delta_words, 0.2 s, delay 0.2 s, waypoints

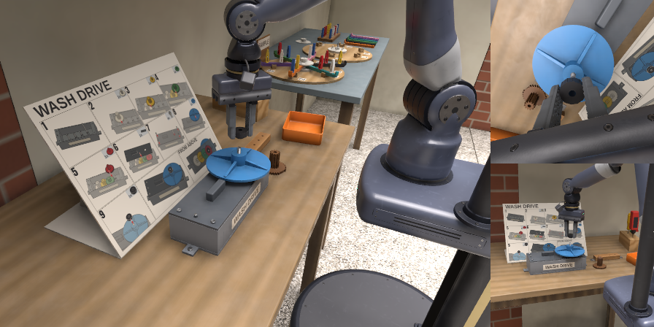R 4 330 690, 1 100 1, -92 1 -40, 29. Base. Camera 493, 2 51 86, 100 -4 0

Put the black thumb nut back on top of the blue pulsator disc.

R left 2 down 9 near 1 ccw 2 close 29 B500500500
